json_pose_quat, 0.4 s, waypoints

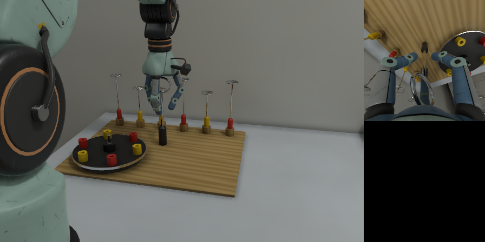R 539 -2 122, 1 0 -100, -50 87 -1, 34, tips 0 -24 147, 22 13 147, -22 13 147. Base. Camera -269 -257 423, 90 22 -38, 24 -97 -1
{"arm": {"position": [0.539, -0.002, 0.122], "rotation": [0.003, -0.256, 0.967, -0.002], "gripper": 0.034, "thumb": [0.000, -0.024, 0.147], "index": [0.022, 0.013, 0.147], "middle": [-0.022, 0.013, 0.147]}, "base": [0.000, 0.000, 0.000]}

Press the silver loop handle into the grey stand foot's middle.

{"arm": {"position": [0.538, -0.002, 0.115], "rotation": [0.005, -0.256, 0.967, -0.003], "gripper": 0.011, "thumb": [0.000, -0.012, 0.145], "index": [0.009, 0.005, 0.144], "middle": [-0.009, 0.005, 0.144]}}
